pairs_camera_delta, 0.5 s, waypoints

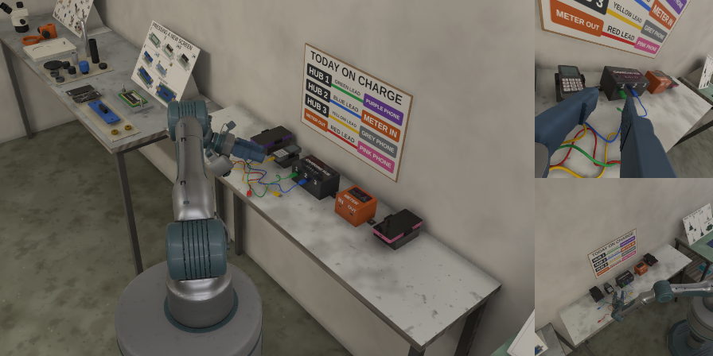R -23 -70 1888, 93 31 18, 0 50 -87, 40. Base. Camera 2024, 1 -80 -59

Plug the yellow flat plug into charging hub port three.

position x=+34 y=+63 z=-35 rotation rx=+0.1 ry=+15.5 rz=+11.1 | base forward=+0 left=+0 turn_left=+0.0
